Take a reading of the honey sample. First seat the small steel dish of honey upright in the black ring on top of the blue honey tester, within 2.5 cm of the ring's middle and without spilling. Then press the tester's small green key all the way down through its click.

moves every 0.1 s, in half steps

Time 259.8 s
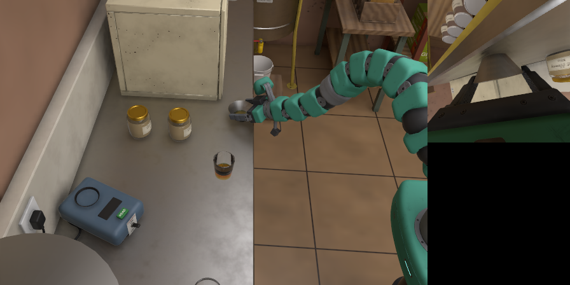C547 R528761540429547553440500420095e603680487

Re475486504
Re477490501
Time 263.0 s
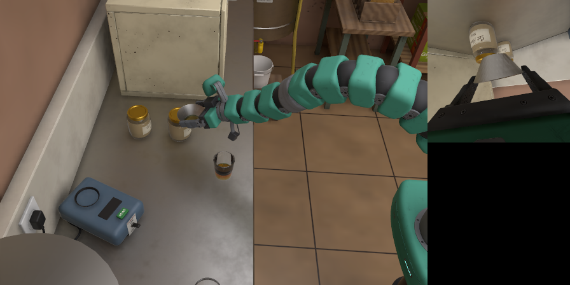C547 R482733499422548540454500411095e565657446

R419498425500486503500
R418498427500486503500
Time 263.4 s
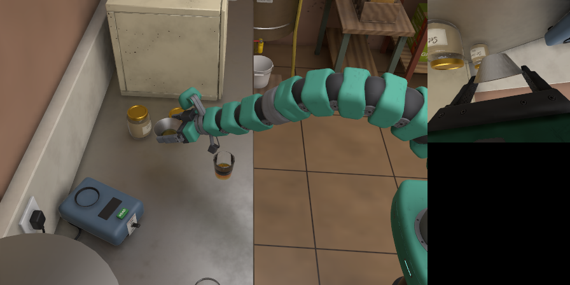C547 R466734485419547533462500408095e557661439

R416498423501486501500
R419498425501488501500
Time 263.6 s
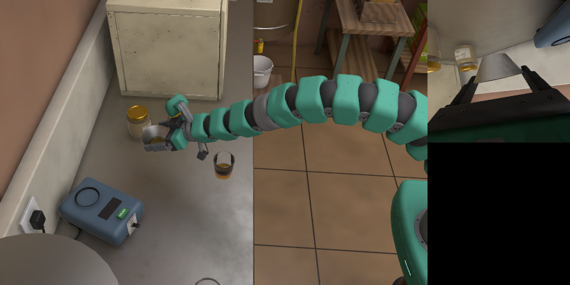C547 R457735477417548529467500406095e553664436

R419500425500488503500
R418502427499488501500e466546483
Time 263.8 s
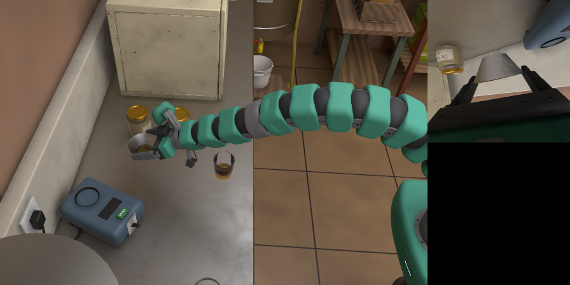C547 R446735467416547525472500404095e549667434

R417500428501488501500e468552488
R418500424500488503500
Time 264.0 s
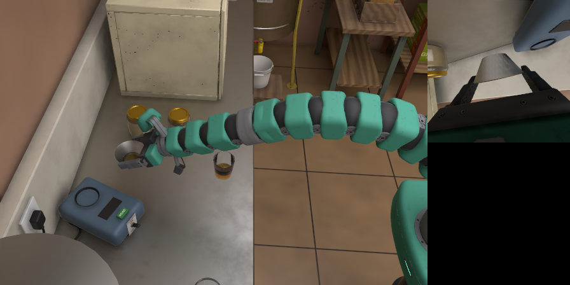C547 R437736459415548522475500403095e545673432

R418498424499488504500e455546484
R422504428501490501500e455558481
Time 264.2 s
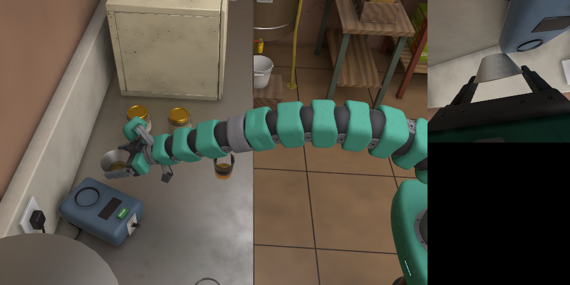C547 R428737451414548518479500402095e540678430

R420498431500492503500e452564476
R427498438500494503500e452562470
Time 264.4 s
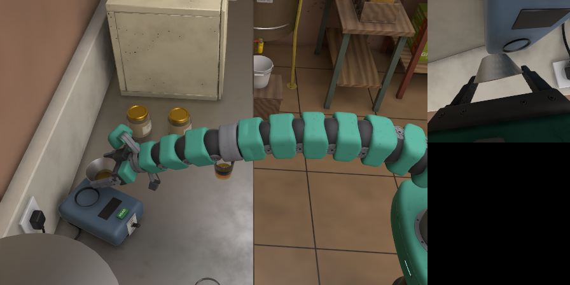C547 R420737443414549515482499402095e536685428

R436500448500496503500e456562466
R452498460503498503500e466558467
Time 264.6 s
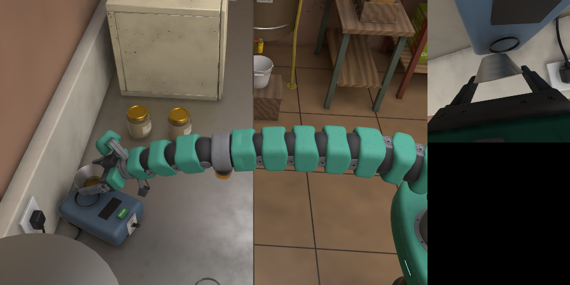C547 R415737438414548514484499401095e531692424

R466500472e474554472
R482498487
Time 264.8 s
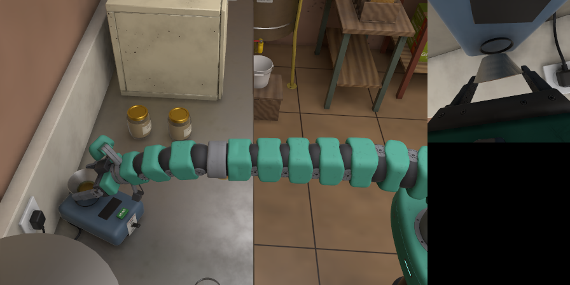C547 R411738435413548514484500401095e528698421

hold
hold
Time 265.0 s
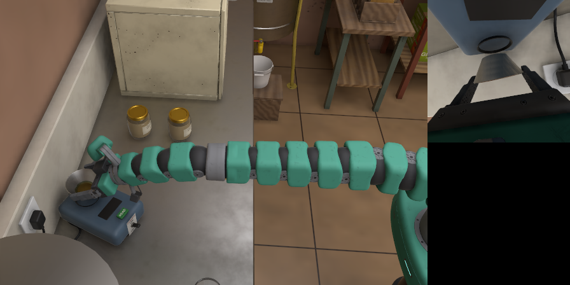C547 R410737434413547514484500401095e527700420

hold
hold
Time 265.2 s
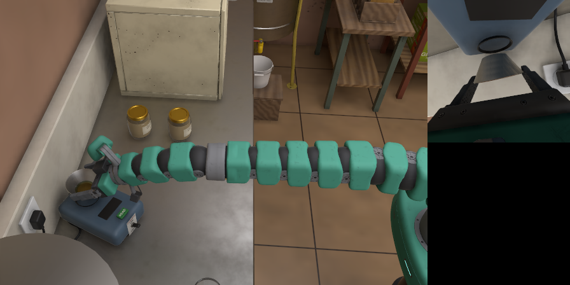C547 R410737434413547514484500401095e528699420

hold
R501508496
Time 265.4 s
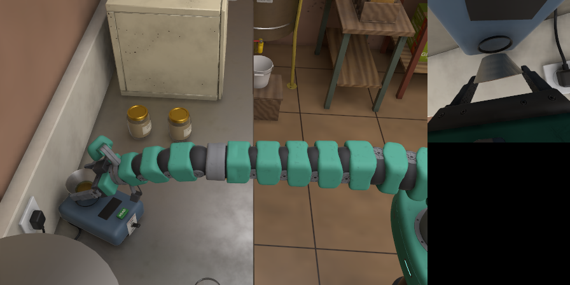C547 R410737435413547514484500401095e528700420

R502520491
R502524491
